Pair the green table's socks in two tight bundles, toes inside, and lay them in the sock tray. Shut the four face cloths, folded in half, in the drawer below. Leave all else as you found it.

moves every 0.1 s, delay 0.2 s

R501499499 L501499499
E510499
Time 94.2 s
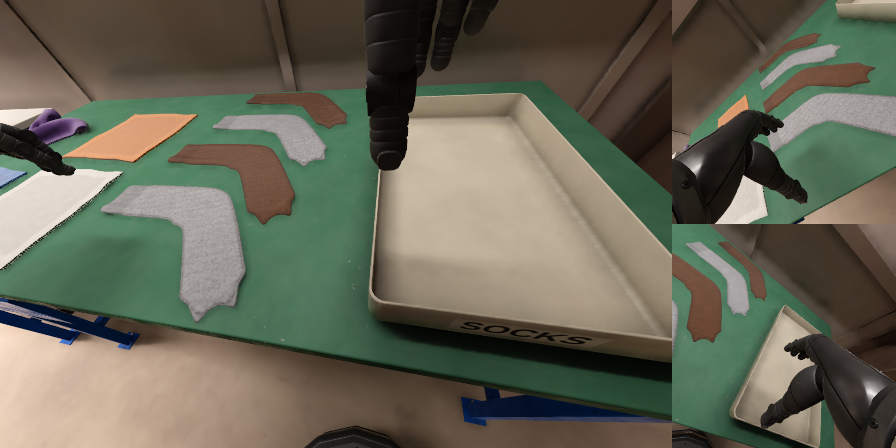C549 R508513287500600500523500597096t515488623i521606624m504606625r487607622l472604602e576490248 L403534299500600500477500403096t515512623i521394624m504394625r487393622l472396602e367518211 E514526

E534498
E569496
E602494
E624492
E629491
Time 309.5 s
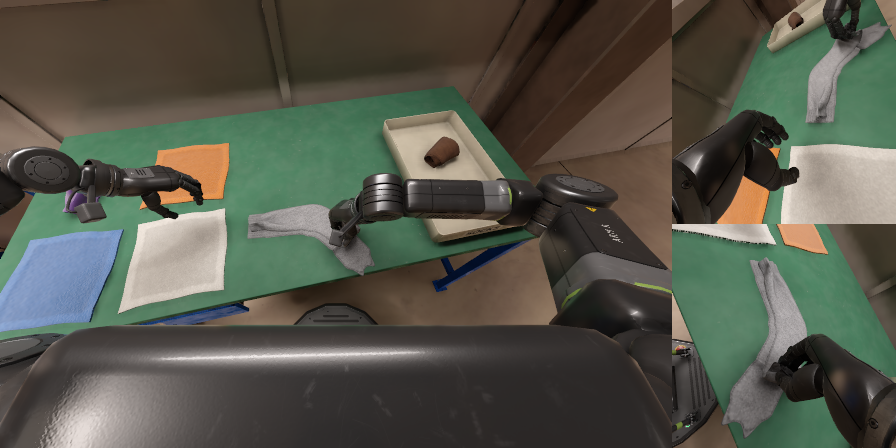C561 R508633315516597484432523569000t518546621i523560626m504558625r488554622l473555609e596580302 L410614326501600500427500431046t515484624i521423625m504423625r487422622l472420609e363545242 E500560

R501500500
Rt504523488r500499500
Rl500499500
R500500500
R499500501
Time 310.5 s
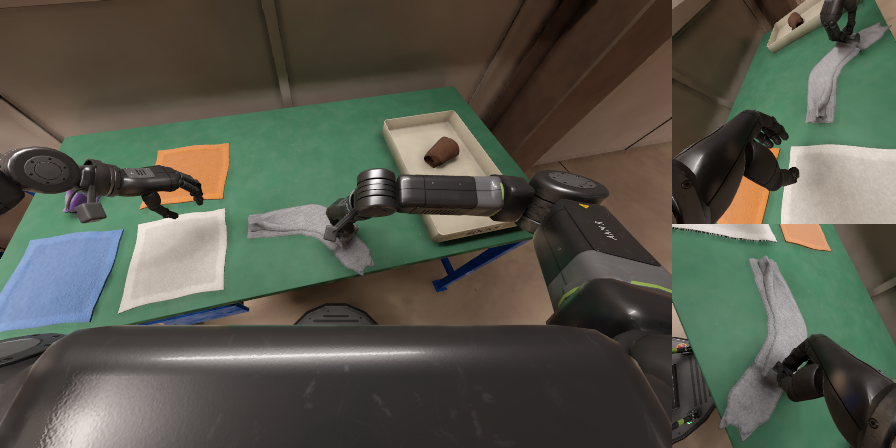C561 R506634317518597482432525569000t515546621i516561626m504558625r488552622l473554609e594580304 L410614326501600500427500431046t515484624i521423625m504423625r487422622l472420609e363545242 E500560

R499510501500500500500
R500510500501500502500
R501509500
R501507500502500502500
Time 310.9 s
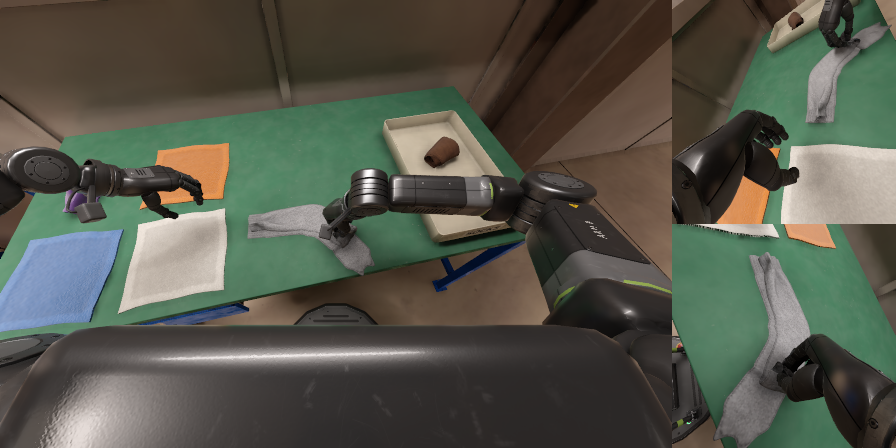C561 R505637318519596481432527568000t515546621i516561626m504558625r488552622l473554609e591582304 L410614325501600500427500431046t515484624i521423625m504423625r487422622l472420609e363545242 E500560

hold
R501501499
R501499500500500500500
hold
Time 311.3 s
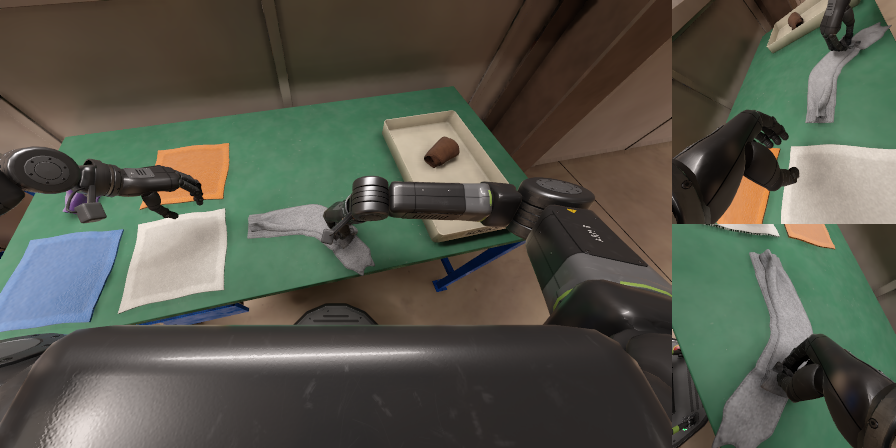C561 R504641318517597483432524569000t515546621i516561626m504558625r488552622l473554609e592584303 L410614326501600500427500431046t515484624i521423625m504423625r487422622l472420609e363545242 E500560

hold
Rt503520490i503479492m501492497r500501500l500501500
R501498500t502508497i503485495m500496498r500504500l500504500
Rt500488503i504499499m500505500r500511500l500511500
R501498500t500482503i503506499m500508500r500514500l500512500
Rt499481503i503508500m500509500r500510500l500509500
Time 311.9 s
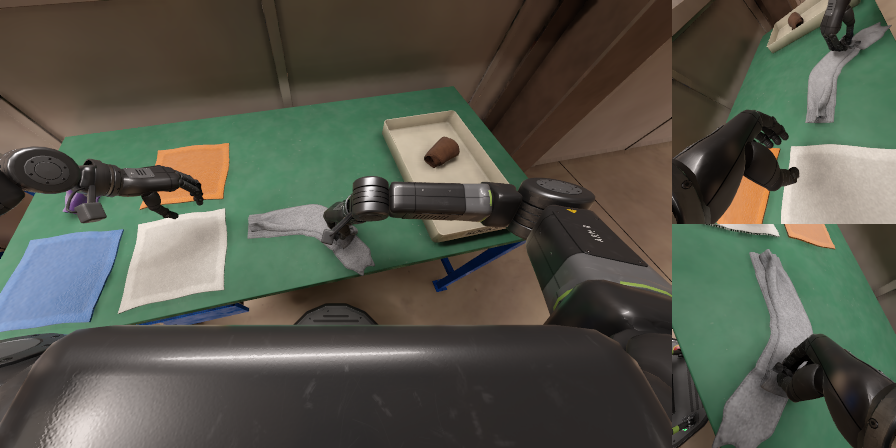C561 R505640318517597483432524569000t515546621i517561626m504558625r488553622l473555609e592584303 L410614326501600500427500431046t515484624i521423625m504423625r487422622l472420609e363545242 E500560

Rt499489501m500505500l500506500
Rt500497500i501502500l500503500
hold
Rt500501500
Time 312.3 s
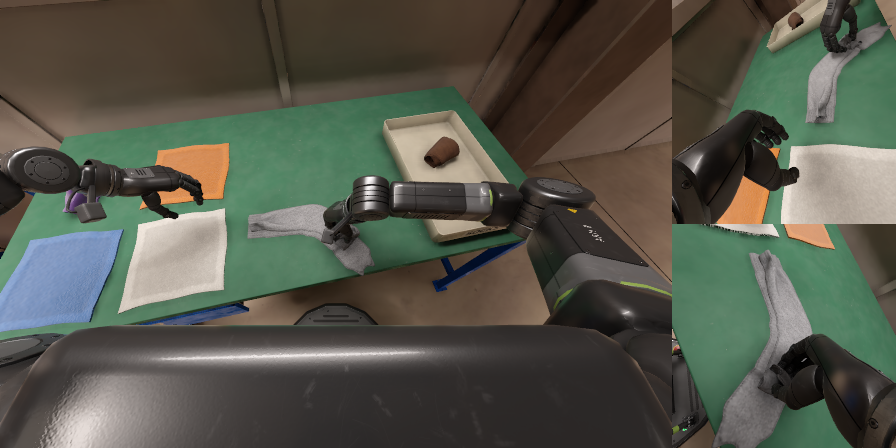C561 R505640318517597483432524569025t515527624i521567625m504567625r488567622l472568609e592583303 L410614326501600500427500431046t515484624i521423625m504423625r487422622l472420609e363545242 E500560

hold
R501497500t500498500i500502500m500501500r500502500l500502500
R500492500501500501500e500494503
R499486501m500501500
R499481501502500502500
R500480501502500503500
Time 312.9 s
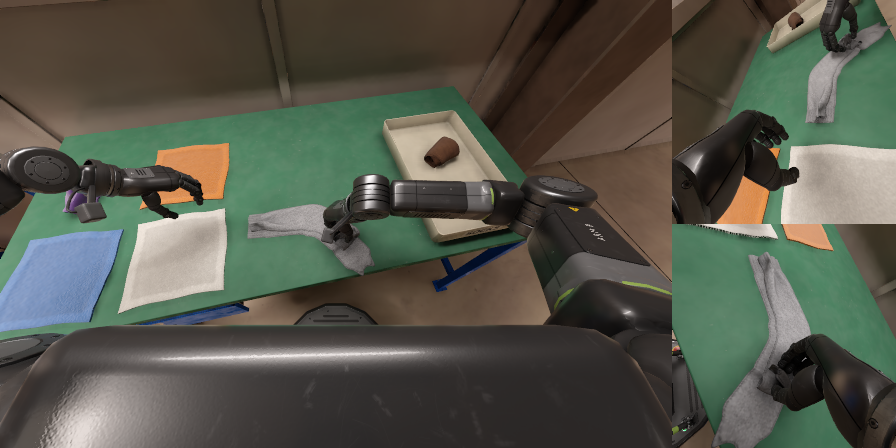C561 R504638318517597484431523569028t515525624i521568625m504568625r488569622l472571609e592583303 L410614326501600500427500431046t515484624i521423625m504423625r487422622l472420609e363545242 E500560

R501483500503500503500
R503489498503500503500t500494500i500506500m500507500r500506500l500506500
R504494497504500504500t500493500i500507500r500507500l500507500
R507498493504500505500
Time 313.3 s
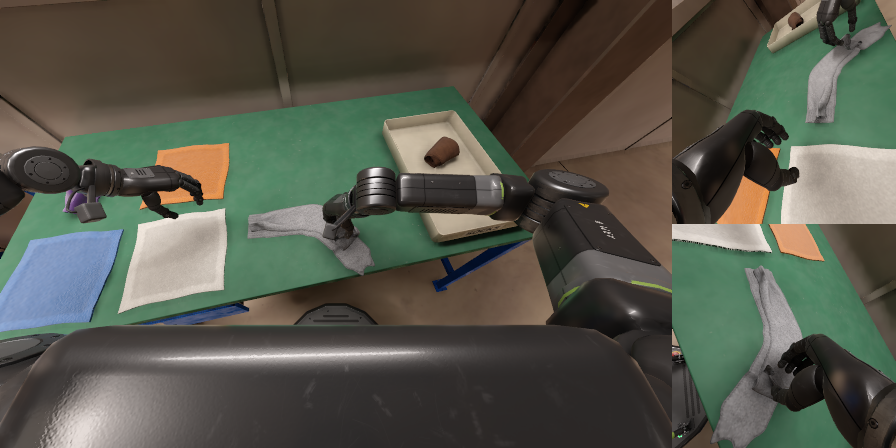C561 R504632319513598487431519570029t515525624i521569625m504568625r488569622l472571609e594580304 L410614326501600500427500431046t515484624i521423625m504423625r487422622l472420609e363545242 E500560

R511499489504500505500m500502500
R515499485504500505500
R517499483505500504500
R518499482505500504500
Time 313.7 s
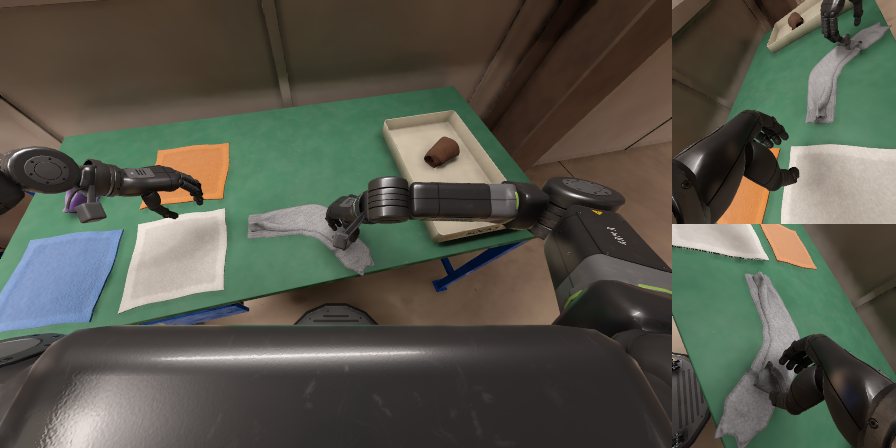C561 R506631316508599492430511570042t515518624i521575625m504575625r488576622l472578609e599581300 L410614325501600500427500431046t515484624i521423625m504423625r487422622l472420609e363545242 E500560

R517499483504500504500
R515501485503500504500
R513503487503500504500
R511507489
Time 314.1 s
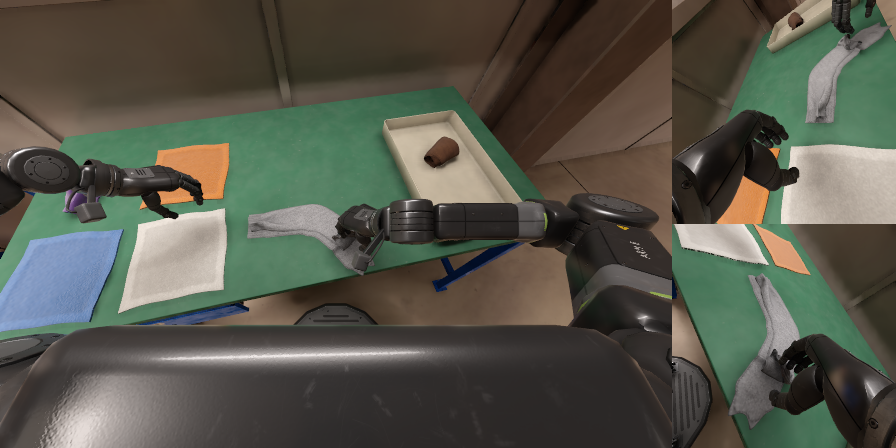C561 R512631310502600498430503571042t515518624i521575625m504575625r488576622l472578609e607582293 L410614326501600500427501431046t515484624i521423625m504423625r487422622l472420609e363545242 E500560

R510511491502500502500
R509513493
R507513494501500501500
R505509497501500501500
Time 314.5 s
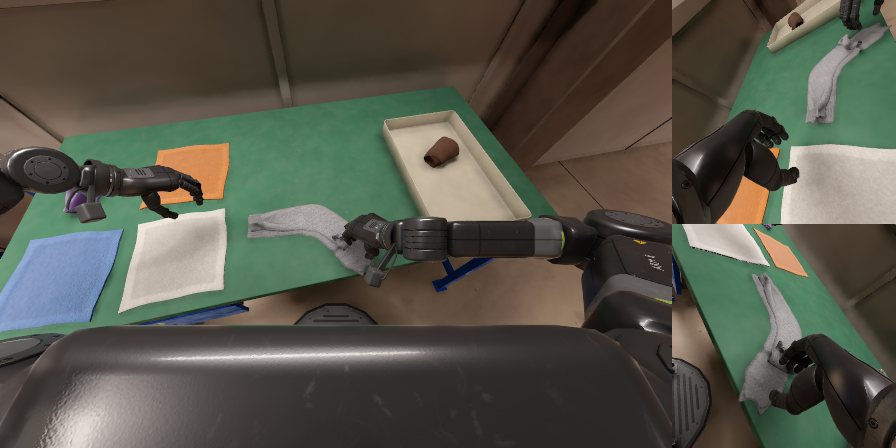C561 R516634306499600501430498571042t515518624i521575625m504575625r488576622l472578609e613583286 L410614326501600500427501431046t515484624i521423625m504423625r487422622l472420609e363545242 E500560

hold
hold
hold
R500501500t500499500i500501500m500501500r500501499l500501500
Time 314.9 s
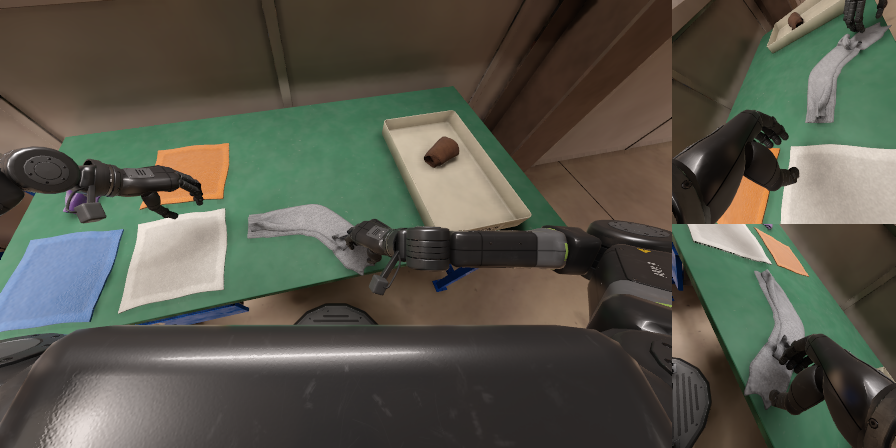C561 R517637305498600503429496571042t515518624i521575625m504575625r488576622l472578609e615585282 L410614326501600500427500431046t515484624i521423625m504423625r487422622l472420609e363545242 E500560

R500503501e498499503
R499506501499500500500r500501500
R499507501
R498508500499500500500
R499509500
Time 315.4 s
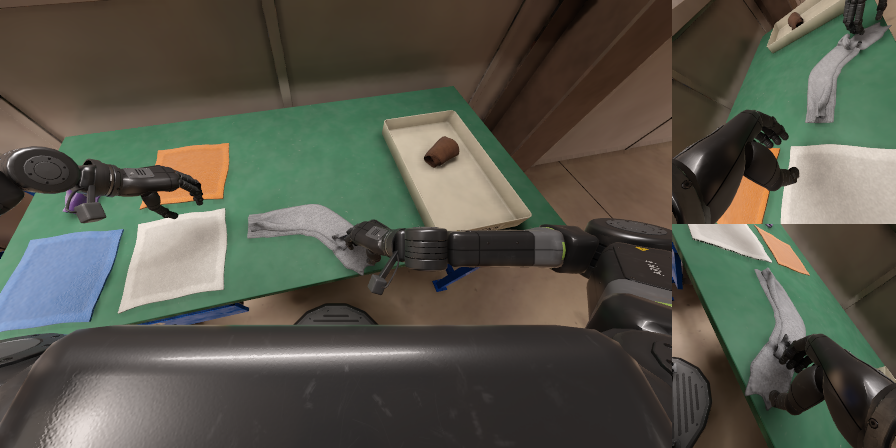C561 R517638305498600502430497571044t515518624i521576625m504576625r488577622l472578609e615584283 L410614326501600500427500431046t515484624i521423625m504423625r487422622l472420609e363545242 E500560

R499508501499501499500
R500505501
R500502501
hold
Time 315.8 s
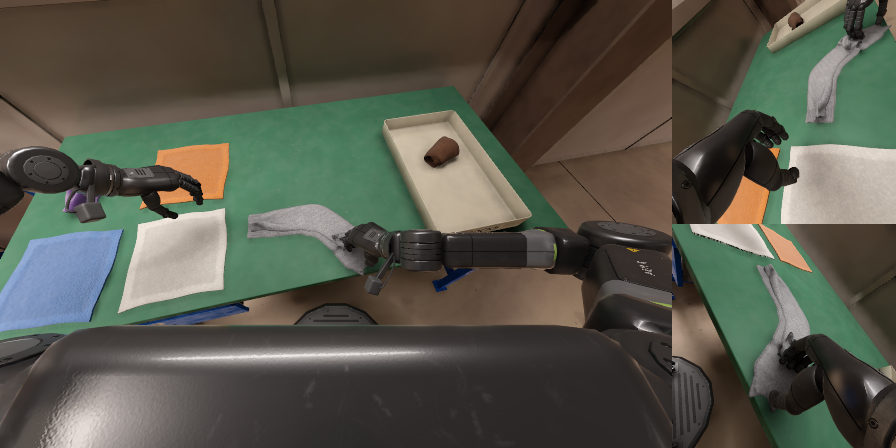C561 R516642305499600501430498571044t515517624i521576625m504576625r488577622l472578609e613586283 L410614326501600500427501431046t515484624i521423625m504423625r487422622l472420609e363545242 E500560

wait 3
R501500500
R501501500
R501502500
R501503500
R501503500
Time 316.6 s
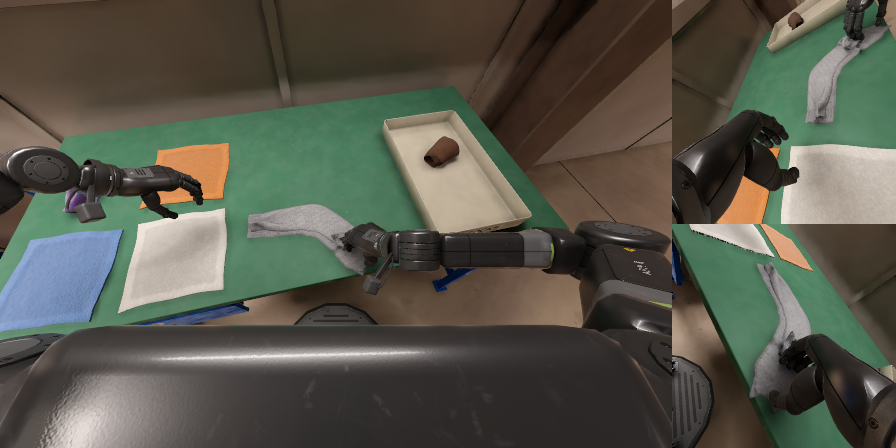C561 R516642305499600501430499572044t515517624i521576625m504576625r488577622l472578609e613587283 L410614326501600500427500431046t515484624i521423625m504423625r487422622l472420609e363545242 E500560

R501503500
R501503500
hold
hold
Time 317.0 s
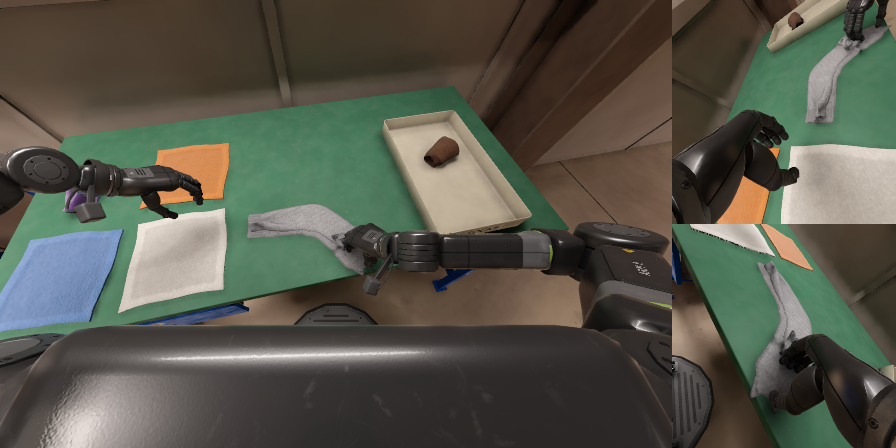C561 R516643305499600501430498572044t515517624i521576625m504576625r488577622l472578609e613587283 L410614326501600500427501431046t515484624i521423625m504423625r487422622l472420609e363545242 E500560

Ri499500501
R501502500t501500501
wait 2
Ri500501500m501501501
hold
Rt501502500i500498500m500498501r500498500l500498500
Rt501505499i500496499m500499499r500493500l500493500
R500502501t501511498i500493499m500497499r500493500
R500502502t501518496i500490498m500496499r500495500l500495500
Rt502524494i500487497m500494499
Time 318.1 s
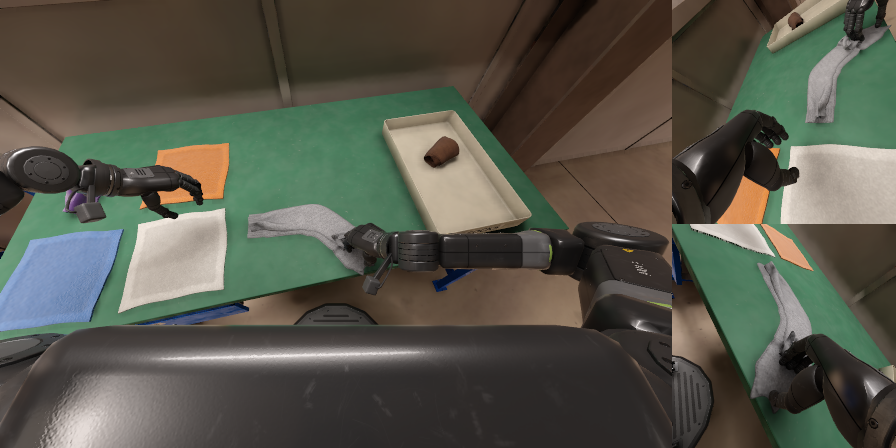C561 R516643305499600501430498571041t515519625i521574626m504575625r488574622l472576609e613587283 L410614326501600500427501431046t515484624i521423625m504423625r487422622l472420609e363545242 E500560

R500501502t502525491i500485496m500492498r500497500l500497500
R499501501i500488497m500492498r500496500l500496500
R499501502t501508498i500493499m500493500r500494500l500495500
R500501502t500505499m500496500r500495500l500495500
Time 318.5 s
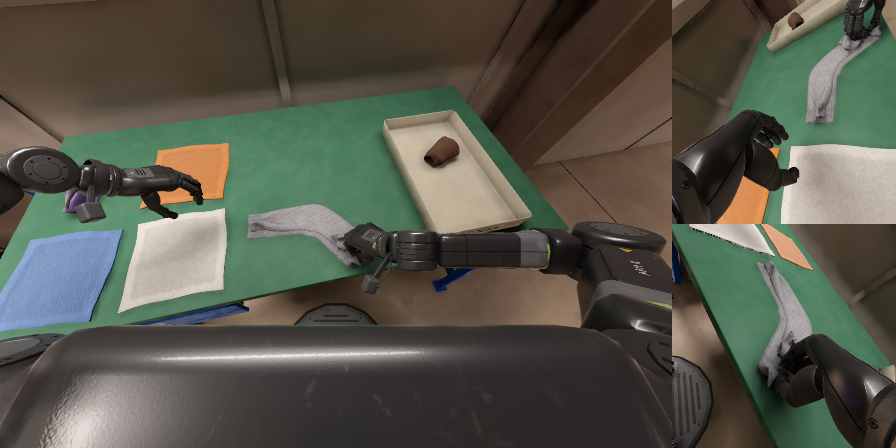C561 R515643306499600501430499572005t517544618i521560622m504568623r488569622l472570610e612587284 L410614326501600500427501431046t515484624i521423625m504423625r487422622l472420609e363545242 E500560

R500502502i500492498m500496500r500495500l500495500
R500502502t500506499r500496500l501496500
R500502502t500505499i499492498r500497500l501497500
R500502502t501510497i499490498m500497500r500497500l500498500
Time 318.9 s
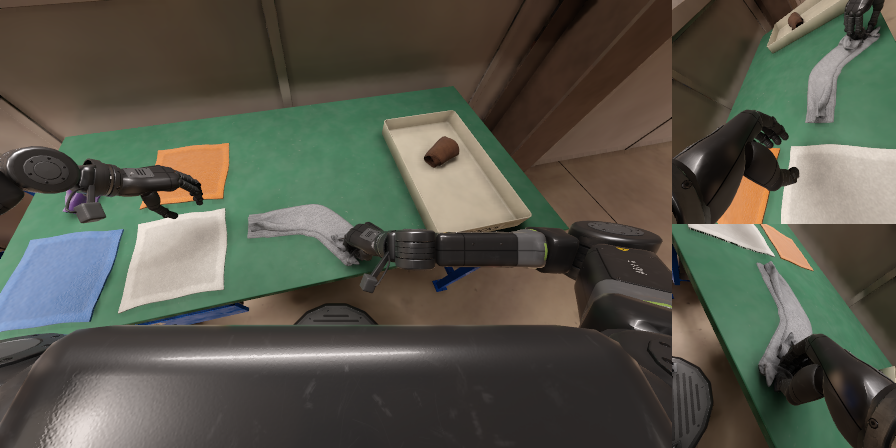C561 R515644307499600501430498571001t517545619i521559623m504562623r488562622l472564610e612588284 L410614326501600500427501431046t515484624i521423625m504423625r487422622l472420609e363545242 E500560

R500502502t501514494i499488496m500495499l500498500
R500503503t502517492i500486495m500494499r500498500l500498500
R500503503t503520490i500485494m500493498r500498500l500497500
R500502503t503521490i499484494r500498500
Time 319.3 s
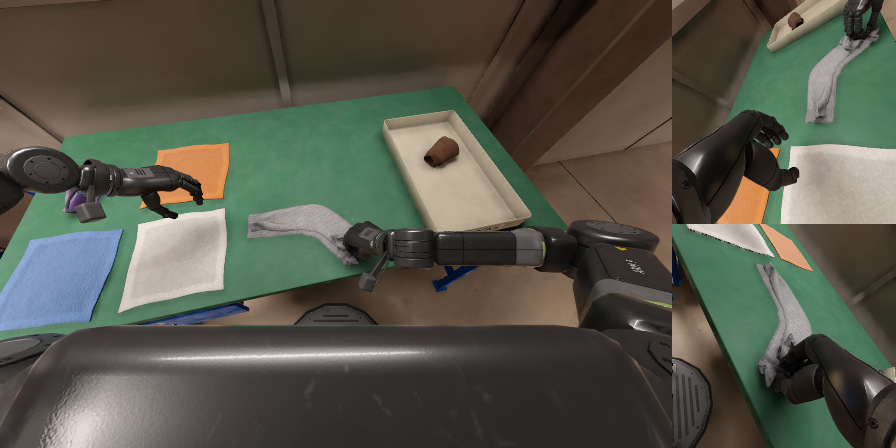C561 R514643307498600501430498571000t516544620i520558624m504560624r488558622l472560610e611588285 L410614326501600500427501431046t515484624i521423625m504423625r487422622l472420609e363545242 E500560

R499502502t502521489m500493497r500498500
Rt502522489i498483493r500498500l500499500
R500502502i499482493m500492498l500498500
hold
